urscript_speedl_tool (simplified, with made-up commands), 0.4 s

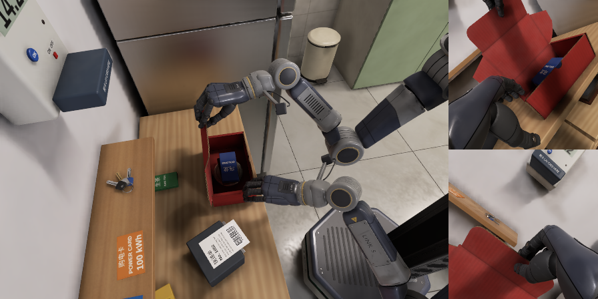R -87 506 448, -61 78 -16, -75 -63 -20, 2, tips 15 35 125, 22 53 127, 4 51 123, -13 48 122, -27 51 109. L 68 695 325, -36 92 12, 88 38 -28, 79, tips 15 0 124, 21 -93 126, 4 -95 125, -13 -94 121, -28 -95 107. Base. Camera 768, -5 81 58, 100 7 0

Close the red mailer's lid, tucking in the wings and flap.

right: speedl(in_tool([0.009, -0.052, -0.014, -0.70, 0.01, -0.01]), a=5)
right: rq_move(255)
right: set_thumb([0.000, -0.003, 0.002])
right: set_index([0.000, 0.000, 0.000])
right: set_middle([0.000, 0.000, 0.000])
right: set_ring([0.002, -0.003, -0.002])
right: set_little([0.000, 0.000, 0.000])
left: speedl(in_tool([0.000, 0.000, 0.000, 0.00, 0.00, 0.00]), a=5)
left: rq_move(49)
left: set_thumb([0.000, 0.000, 0.000])
left: set_index([0.000, 0.000, 0.000])
left: set_middle([0.000, 0.003, 0.000])
left: set_ring([0.000, 0.000, 0.000])
left: set_little([0.000, 0.000, 0.000])
set_base([0.000, 0.000, 0.000])
